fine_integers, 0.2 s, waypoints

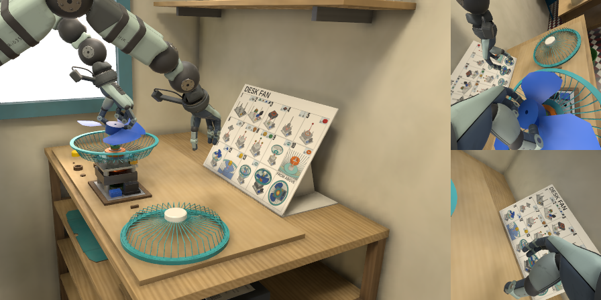R 618 -241 163, 0 0 -100, 91 41 0, 59, tips 12 3 104, 20 75 105, 5 75 105, -8 34 55. L 441 -77 181, -18 10 -98, -77 61 20, 26, tips 13 -14 90, 13 -66 91, 5 -38 53, -8 -36 47. Base. Camera 119 -1154 469, 50 81 -30, 86 -52 4
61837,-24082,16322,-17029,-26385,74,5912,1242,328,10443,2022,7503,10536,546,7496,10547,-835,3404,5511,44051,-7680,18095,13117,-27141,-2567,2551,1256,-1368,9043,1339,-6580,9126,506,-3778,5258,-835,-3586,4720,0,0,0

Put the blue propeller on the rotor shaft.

61821,-24067,16333,-17010,-26408,56,5913,1229,356,10444,2016,7484,10537,533,7510,10544,-833,3404,5521,43876,-7521,18122,13122,-27150,-2550,1061,1315,-2034,8934,1422,-5935,8974,506,-3780,5250,-834,-3594,4723,2,-14,3
